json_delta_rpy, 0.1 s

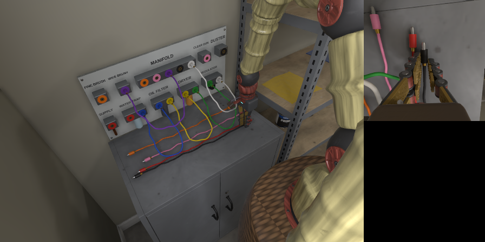R 567 -167 36, 4 -8 -100, -99 -9 -4, 12. Base. Camera -45 309 781, 71 -19 -68, -36 -93 -11

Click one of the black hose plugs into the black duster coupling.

{"arm": {"position": {"x": -1.6, "y": -4.6, "z": 16.6}, "rotation": {"roll": 0.0, "pitch": 0.0, "yaw": 2.9}, "grip": 0.00}}
